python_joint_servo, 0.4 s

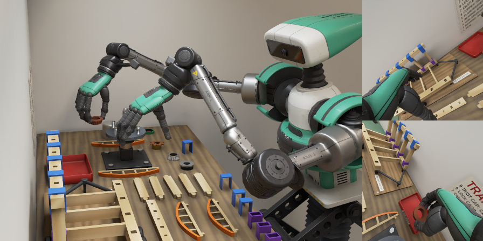R joints 94 42 -54 68 80 -79 -10, 670 -246 1040, 1 2 -100, 85 53 2, 37, tips 15 20 124, 21 72 126, 4 72 125, -12 66 122, -28 68 109. L joints 87 22 -39 95 42 -112 41, 583 110 1094, 0 0 -100, -100 0 0, 96, tips 15 12 123, 21 -106 124, 4 -106 125, -13 -107 122, -28 -104 102. Torso joints 192. Base. Camera 819 1328 1541, -25 -92 -31, -97 25 2
right.servo_j([1.645, 0.725, -0.949, 1.192, 1.389, -1.384, -0.171])
right.gripper.move(0.037)
right.move_thumb(0.015, 0.020, 0.124)
right.move_index(0.021, 0.072, 0.126)
right.move_middle(0.004, 0.072, 0.125)
right.move_ring(-0.012, 0.066, 0.122)
right.move_little(-0.028, 0.068, 0.109)
left.servo_j([1.515, 0.388, -0.675, 1.654, 0.732, -1.947, 0.713])
left.gripper.move(0.096)
left.move_thumb(0.015, 0.012, 0.123)
left.move_index(0.021, -0.106, 0.124)
left.move_middle(0.004, -0.106, 0.125)
left.move_ring(-0.013, -0.107, 0.122)
left.move_little(-0.028, -0.104, 0.102)
torso.move(0.192)
base.move(0.000, 0.000, 0.000)

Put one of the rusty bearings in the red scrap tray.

right.servo_j([1.611, 0.581, -1.044, 1.086, 1.148, -1.244, 0.154])
right.gripper.move(0.022)
right.move_thumb(0.016, 0.038, 0.120)
right.move_index(0.020, 0.061, 0.124)
right.move_middle(0.004, 0.065, 0.123)
